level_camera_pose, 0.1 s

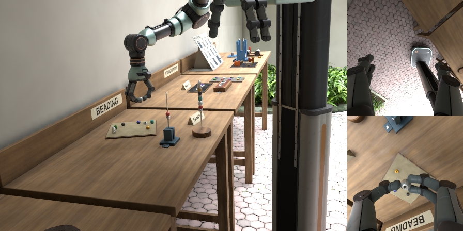R -155 361 1460, 0 100 0, -78 0 -63, 12, tips 0 -16 129, 12 13 130, -12 13 130. L 109 53 705, 0 100 0, -44 0 90, 126, tips 0 75 145, 12 -74 147, -12 -74 147. Base. Camera 501, -2 28 96, 100 7 0
R461590615500600500422500437012t500500500i500500500m500500500 L527513426500600500456500590126t500500500i500500500m500500500 B500500500

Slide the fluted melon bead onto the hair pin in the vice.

R469582606500600500423500436000t500504498i500498499m500498499
